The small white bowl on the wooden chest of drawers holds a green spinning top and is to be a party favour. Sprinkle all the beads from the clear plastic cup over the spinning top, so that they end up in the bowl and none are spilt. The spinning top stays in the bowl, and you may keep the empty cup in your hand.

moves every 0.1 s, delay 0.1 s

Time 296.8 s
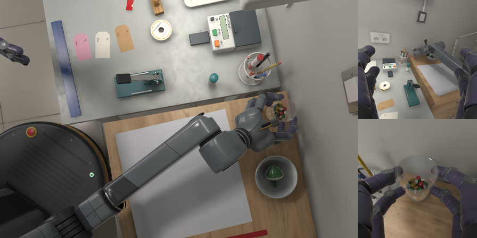C586 R571748273570558542549504413050t522465676i522534676m478533676r478467676e431727197 L423684317597507478480482404151t522588676i522412676m478412676r478588676e290729268

R494479490510510509500e493500508
R494483488511510510500
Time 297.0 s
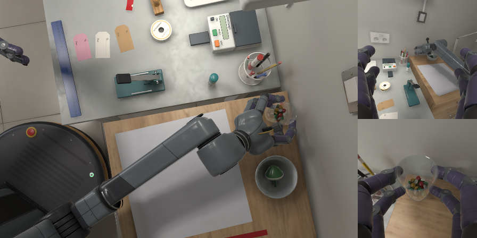C586 R569743271569559541542513410050t522465676i522534675m478533676r478467676e429727199 L423684317597507478480482404151t522588676i522412676m478412676r478588676e290729268

R495485485511510510500
R494487485512510510500
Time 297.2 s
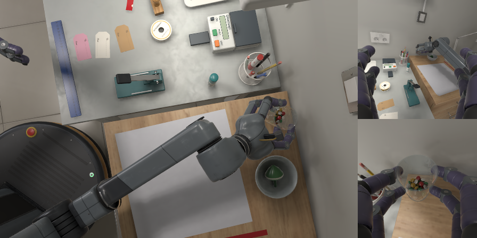C586 R568739268568561542534524409050t522465676i522534675m478533676r478467676e427727200 L423684317597507478480482404151t522588676i522412676m478412676r478588676e290729268

R495488484511511510500
R495491483511511510500
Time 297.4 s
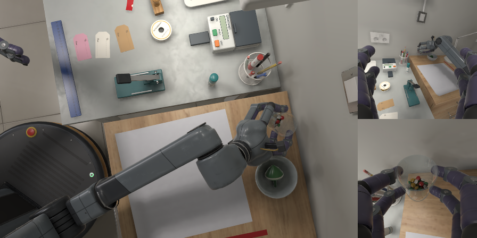C586 R566737264566562542524535410050t522465676i522534675m478533676r478467676e426727203 L423684317597507478480482404151t522588676i522412676m478412676r478588676e290729268

R496492482511510510500
R496495481511510510500
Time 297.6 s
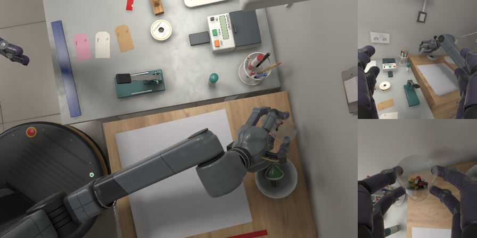C586 R565735261565563542514544412050t522465676i522534675m478533676r478467676e424727206 L423684317597507478480482404151t522588676i522412676m478412676r478588676e290729268

R496496480511511510500
R496499480511511510500
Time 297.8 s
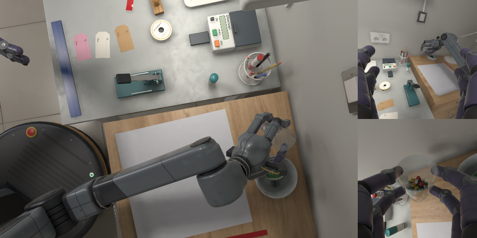C586 R564734256564564543504553415050t522465676i522534675m478533676r478467676e423727208 L423684317597507478480482404151t522588676i522412676m478412676r478588676e290729268

R496500480511510510500e496499506
R496502480510509509500e497500504
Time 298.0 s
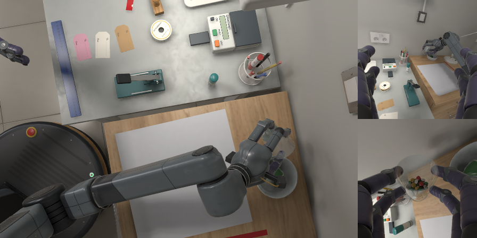C586 R563734252562565543492560420049t522465676i522534675m478533676r478467676e421726210 L423684317597507478480482404151t522588676i522412676m478412676r478588676e290729268

R497502482509509508500e497499506
R498502487507507506500
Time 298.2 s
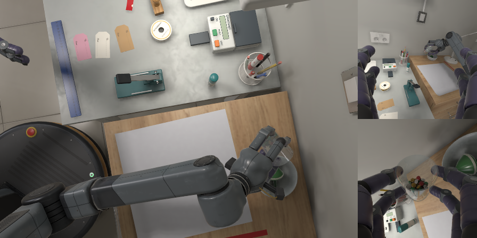C586 R562734247561566544483565426049t522465676i522534675m478533676r478467676e421726211 L423684317597507478480482404151t522588676i522412676m478412676r478588676e290729268

R498501492504504504500
hold
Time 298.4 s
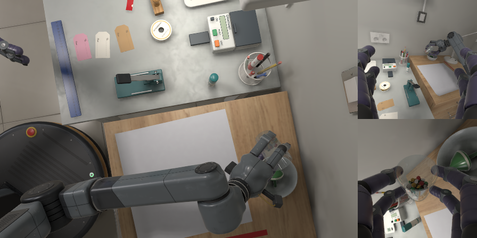C586 R562735245561566545477568430049t522465676i522534675m478533676r478467676e420726213 L423684317597507478480482404151t522588676i522412676m478412676r478588676e290729268

R500500499
hold
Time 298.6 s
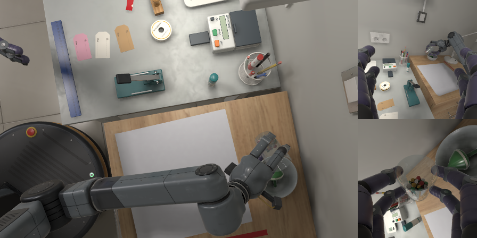C586 R561735245560566545476568431049t522465676i522534675m478533676r478467676e420726213 L423684317597507478480482404151t522588676i522412676m478412676r478588676e290729268

hold
hold
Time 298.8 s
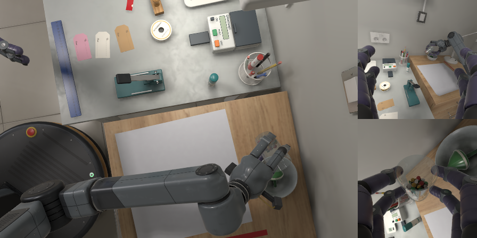C586 R562735245560566544476568431049t522465676i522534675m478533676r478467676e420726213 L423684317597507478480482404151t522588676i522412676m478412676r478588676e290729268

R500500500502502502500
R501502500504504504500
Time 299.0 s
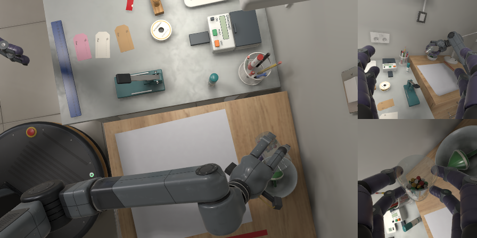C586 R562735245560566544475568431049t522465676i522534675m478533676r478467676e420726213 L423684317597507478480482404151t522588676i522412676m478412676r478588676e290729268

R502504501507507507500
R503505501509510510500
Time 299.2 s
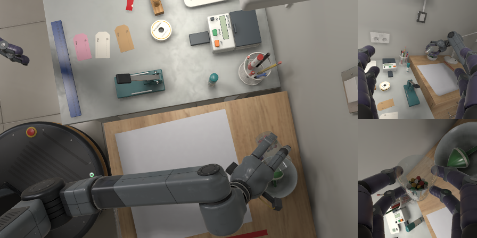C586 R562736245559567545470570435049t522465676i522534675m478533676r478467676e420725214 L423684317597507478480482404151t522588676i522412676m478412676r478588676e290729268

R504505501510511511500
R505504501511511510500
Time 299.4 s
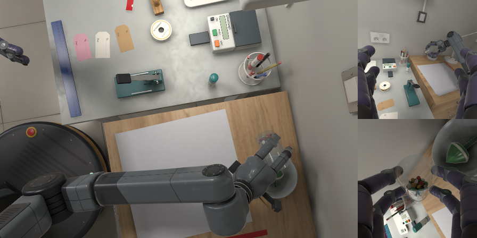C586 R563737245557568545459572444049t522465676i522534675m478533676r478467676e421724218 L423684317597507478480482404151t522588676i522412676m478412676r478588676e290729268

R505504500511511510500
R505504499511511510500
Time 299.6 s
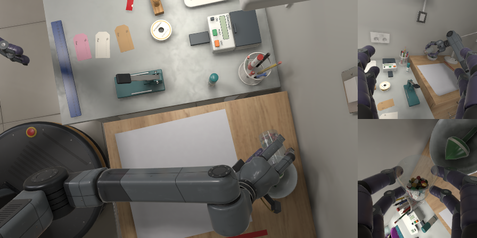C586 R564738245556568546449573454049t522465676i522534675m478533676r478467676e423722221 L423684317597507478480482404151t522588676i522412676m478412676r478588676e290729268

R505503499511511509500
R505503499512511509500e505493509
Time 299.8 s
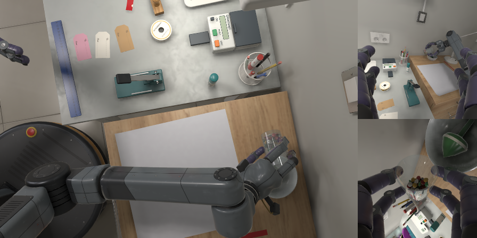C586 R565739245555569548440572465049t522465676i522534675m478533676r478467676e425720224 L423684317597507478480482404151t522588676i522412676m478412676r478588676e290729268

R505502498513511509500e506494508
R505502497513510508500t500514497i500480495m500481495r500519495
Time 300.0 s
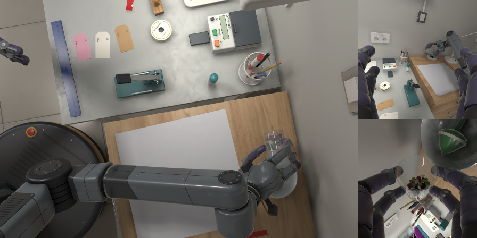C586 R566740245554568550433571478049t522465676i522534675m478533676r478467676e426718226 L423684317597507478480482404151t522588676i522412676m478412676r478588676e290729268

R505502497514509507500
R504501496515508506500
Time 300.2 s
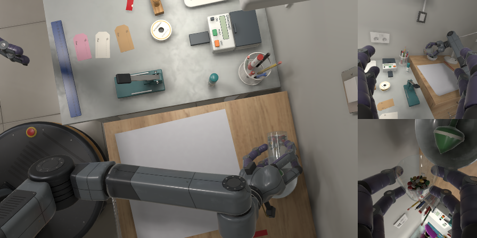C586 R567740244554565553428568490049t522466676i522534676m478533676r478467676e427717228 L423684317597507478480482404151t522588676i522412676m478412676r478588676e290729268

R503499496514506505500
R502498495513505504500
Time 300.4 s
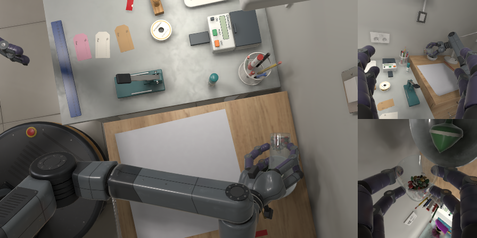C586 R568740244555561557424565502049t522466676i522534676m478533676r478467676e428715230 L423684317597507478480482404151t522588676i522412676m478412676r478588676e290729268

R502497495511503503500
R501499496509502502500
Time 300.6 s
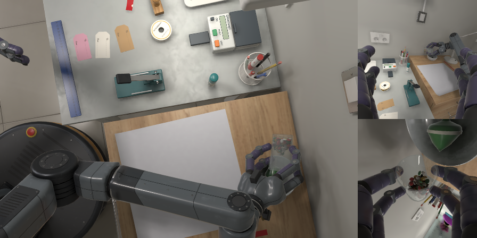C586 R569740243555557561423563511049t522466676i522534676m478533676r478467676e429714231 L423684317597507478480482404151t522588676i522412676m478412676r478588676e290729268

R500499497508501502500
R500499498507501501500
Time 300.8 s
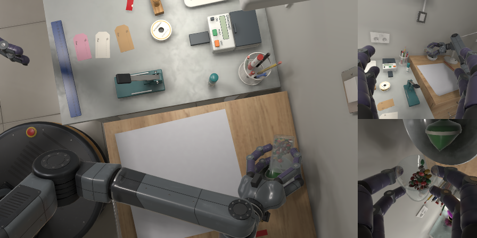C586 R569740242555554564422561516049t522466676i522534676m478533676r478467676e430714231 L423684317597507478480482404151t522588676i522412676m478412676r478588676e290729268

R501499497506501500500
R500499498505500500500
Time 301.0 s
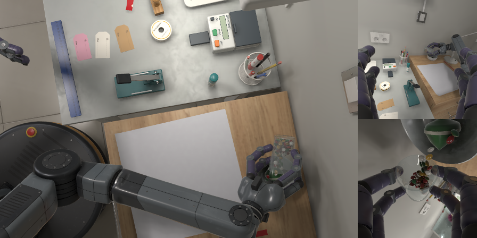C586 R569739242555551566422559520049t522466676i522534676m478533676r478467676e430714232 L423684317597507478480482404151t522588676i522412676m478412676r478588676e290729268

R500499497505500501500
R499499498506500501500
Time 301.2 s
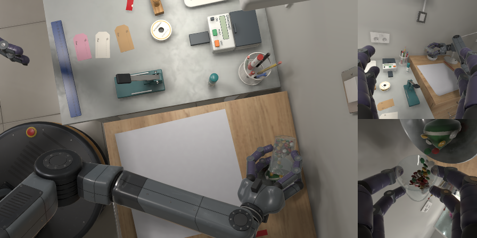C586 R569739241555548568422558522049t522466676i522534676m478533676r478467676e431714231 L423684317597507478480482404151t522588676i522412676m478412676r478588676e290729268

R499500497506500500500
R499500497505499500500
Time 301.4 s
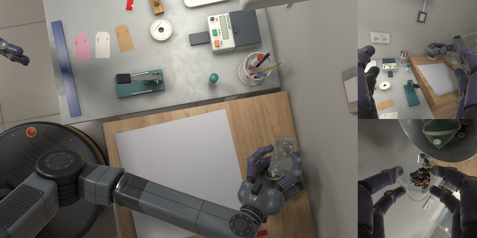C586 R569739241555545570422557525049t522466676i522534676m478533676r478467676e431713231 L423684317597507478480482404151t522588676i522412676m478412676r478588676e290729268

R500499498505499500500
R500499497505499500500
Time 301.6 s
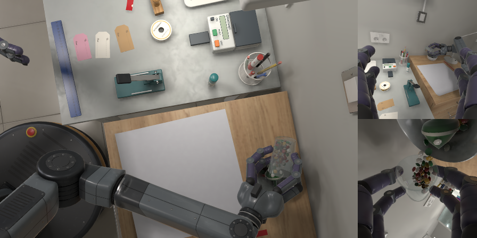C586 R569739240555543572421556526049t522466676i522534676m478533676r478467676e432713231 L423684317597507478480482404151t522588676i522412676m478412676r478588676e290729268

R499499497505499500500
R499499497506499500500
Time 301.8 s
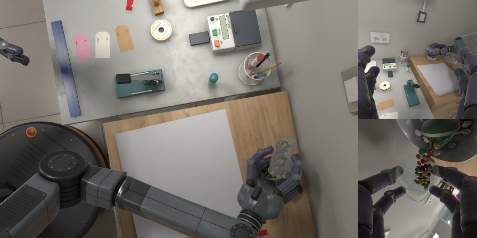C586 R569738240554540574421555528049t522466676i522534676m478533676r478467676e432713231 L423684317597507478480482404151t522588676i522412676m478412676r478588676e290729268

R500499498506499500500
R500498498505499500500
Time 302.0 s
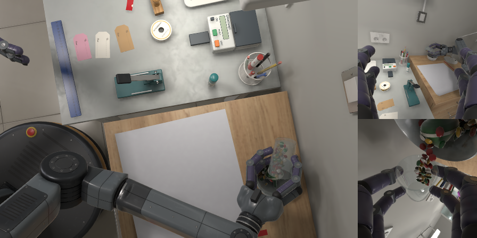C586 R568738239554536576421553530049t522466676i522534676m478533676r478467676e433713230 L423684317597507478480482404151t522588676i522412676m478412676r478588676e290729268

R499498498505499500500
R499498499506499499500
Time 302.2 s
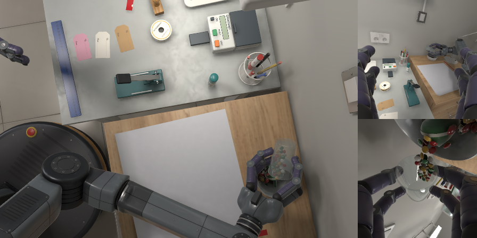C586 R569738239553533578421552532049t522466676i522534676m478533676r478467676e434713230 L423684317597507478480482404151t522588676i522412676m478412676r478588676e290729268

R499498499506498499500
R499498498506498500500
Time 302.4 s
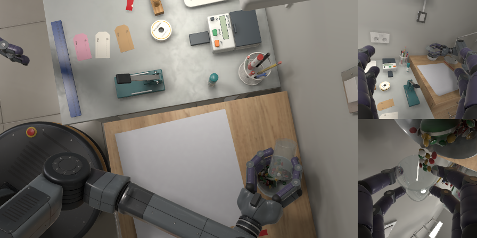C586 R568737239553529580421551533049t522466676i522534676m478533676r478467676e434713229 L423684317597507478480482404151t522588676i522412676m478412676r478588676e290729268

R500497498507498500500
R500497498507498500500
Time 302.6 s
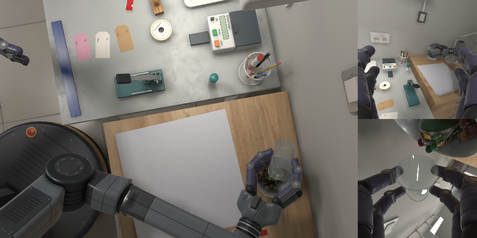C586 R568737239551525582420550534049t522466676i522534676m478533676r478467676e435713229 L423684317597507478480482404151t522588676i522412676m478412676r478588676e290729268

R499497498506498500500
R499498499504498500500
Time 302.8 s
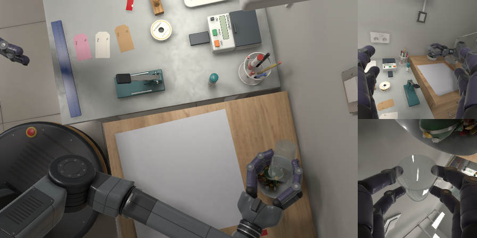C586 R568736238550521584420548536049t522466676i522534676m478533676r478467676e437713228 L423684317597507478480482404151t522588676i522412676m478412676r478588676e290729268

hold
hold
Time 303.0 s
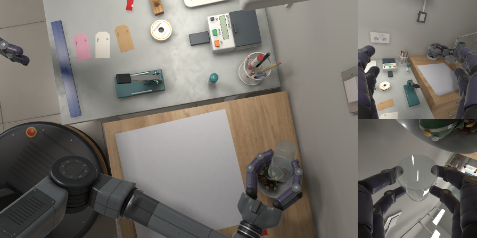C586 R568736238549519585420547536049t522466676i522534676m478533676r478467676e438713228 L423684317597507478480482404151t522588676i522412676m478412676r478588676e290729268

hold
hold
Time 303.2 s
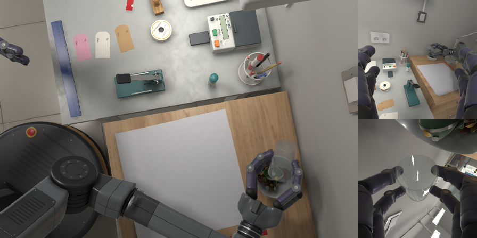C586 R568736238549519585419547536049t522466676i522534676m478533676r478467676e438713227 L423684317597507478480482404151t522588676i522412676m478412676r478588676e290729268

hold
R500495500497498497500
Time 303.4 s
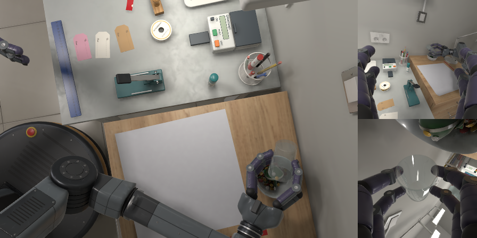C586 R568736238549519585419547536049t522466676i522534676m478533676r478467676e438713227 L423684317597507478480482404151t522588676i522412676m478412676r478588676e290729268

R499490500493495495500
R498484500490493493500
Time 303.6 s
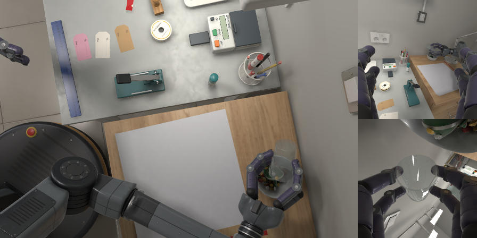C586 R568734238548520586420551532049t522466676i522534676m478533676r478467676e438713227 L423684317597507478480482404151t522588676i522412676m478412676r478588676e290729268

R496479502488492491500
R490476506487492490500
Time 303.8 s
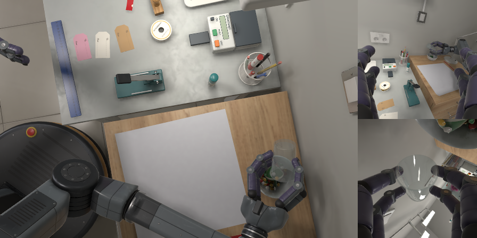C586 R567731238544525586422558523049t522466676i522534676m478533676r478467676e439713226 L423684317597507478480482404151t522588676i522412676m478412676r478588676e290729268

R485476510487491491500
R479480514487491491500e488507497
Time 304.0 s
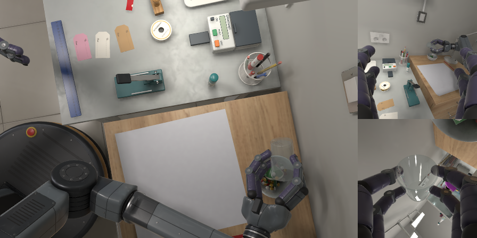C586 R564725240541531586425565512049t522466676i522534676m478533676r478467676e438714225 L423684317597507478480482404151t522588676i522412676m478412676r478588676e290729268

R474486516487491491500
R472493516487491491500
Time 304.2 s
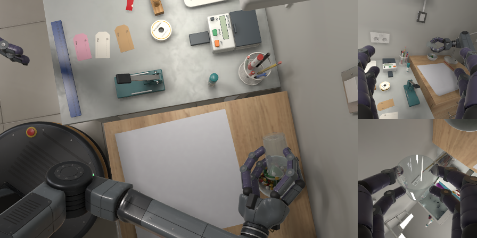C586 R559722243537537585429571500049t522466676i522534676m478533676r478467676e436715224 L423684317597507478480482404151t522588676i522412676m478412676r478588676e290729268

R474496516487491490500
R477500515487491491500
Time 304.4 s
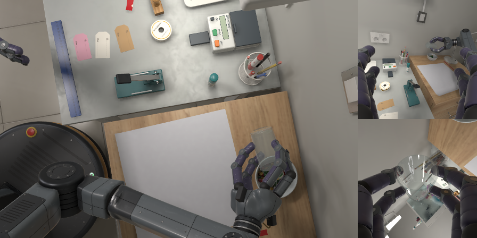C586 R553721247535544583435575488049t522466676i522534676m478533676r478467676e432717224 L423684317597507478480482404151t522588676i522412676m478412676r478588676e290729268

R480501513487491491500
R486502509488491491500
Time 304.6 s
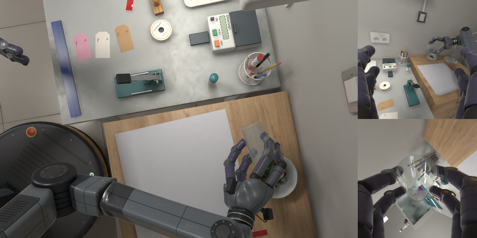C586 R548721250533550580442578476049t522466676i522534676m478533676r478467676e428719224 L423684317597507478480482404151t522588676i522412676m478412676r478588676e290729268

R491501506488490490500
R496500503489488486500
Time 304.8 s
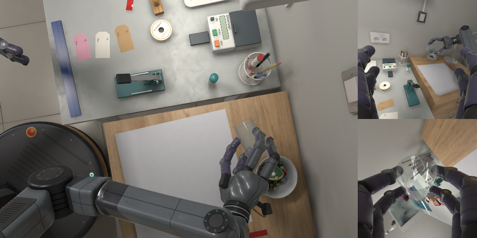C586 R545722252531555577450579464049t522466676i522534676m478533676r478467676e425721222 L423684317597507478480482404151t522588676i522412676m478412676r478588676e290729268

R499499500492486482500
R500500500492484479500
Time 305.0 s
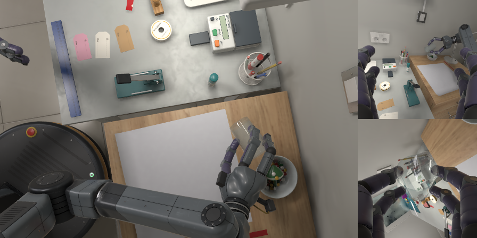C586 R545722252530558576463580453049t522466676i522534676m478533676r478467676e425722219 L423684317597507478480482404151t522588676i522412676m478412676r478588676e290729268

R500500499491482477500
R500500500491480475500
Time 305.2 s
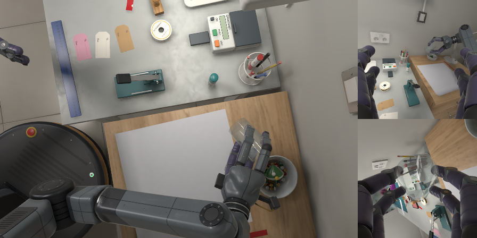C586 R545722252530558576484581444049t522466676i522534676m478533676r478467676e425724215 L423684317597507478480482404151t522588676i522412676m478412676r478588676e290729268

R500500500490480473500
R500500500490479472500
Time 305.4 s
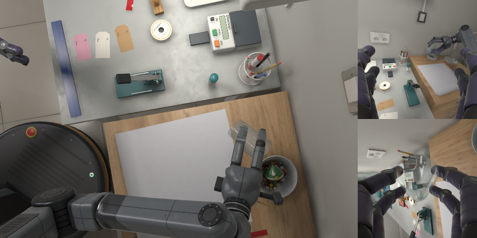C586 R545722252530558576509577437049t522466676i522534676m478533676r478467676e426726209 L423684317597507478480482404151t522588676i522412676m478412676r478588676e290729268

R499499499490478471500
R500499499490479471500
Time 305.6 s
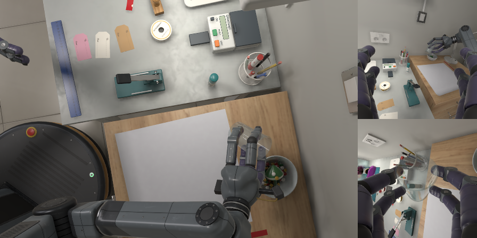C586 R545722252530558576536567435049t522466676i522534676m478533676r478467676e426727203 L423684317597507478480482404151t522588676i522412676m478412676r478588676e290729268

R500500500490479473500
R500500500491480474500
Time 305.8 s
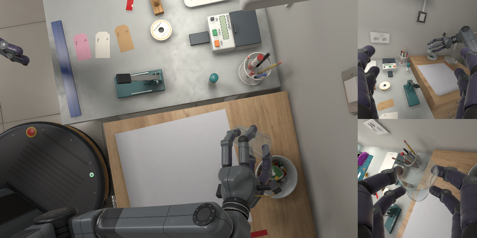C586 R545722252530558576559551438049t522466676i522534676m478533676r478467676e426728197 L423684317597507478480482404151t522588676i522412676m478412676r478588676e290729268

R500500500491482476500
R499500500492484478500
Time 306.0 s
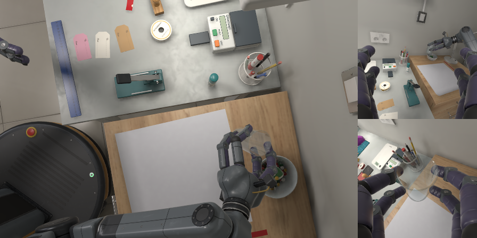C586 R545722252530558576577533445049t522466676i522534676m478533676r478467676e427729191 L423684317597507478480482404151t522588676i522412676m478412676r478588676e290729268

R500499499493485480500
R500499500494487484500
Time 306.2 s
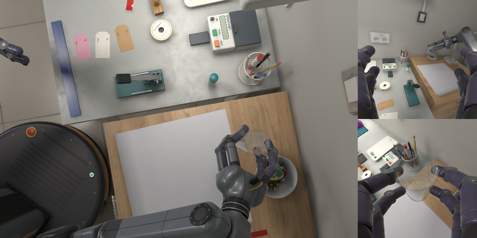C586 R545722252530558576587516453049t522466676i522534676m478533676r478467676e428729186 L423684317597507478480482404151t522588676i522412676m478412676r478588676e290729268

R500500500496491488500
R500501500498495494500
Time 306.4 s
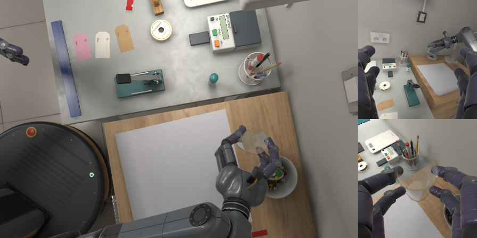C586 R545721252530558576592504461049t522466676i522534676m478533676r478467676e429728182 L423684317597507478480482404151t522588676i522412676m478412676r478588676e290729268

hold
hold
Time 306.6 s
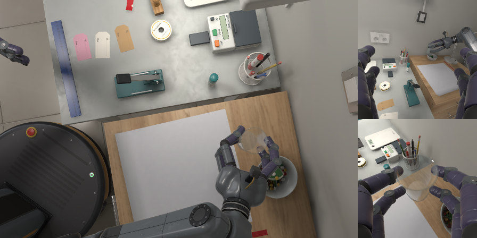C586 R545722252530558576593500463049t522466676i522534676m478533676r478467676e429728181 L423684317597507478480482404151t522588676i522412676m478412676r478588676e290729268

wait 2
R500499500500500499500
hold
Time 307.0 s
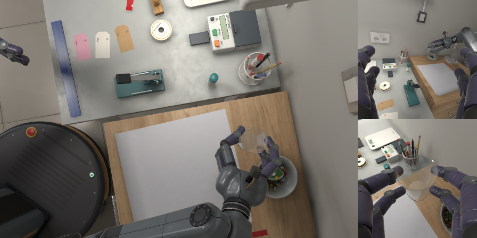C586 R545722252530558576593500463049t522466676i522534676m478533676r478467676e429728181 L423684317597507478480482404151t522588676i522412676m478412676r478588676e290729268

hold
hold
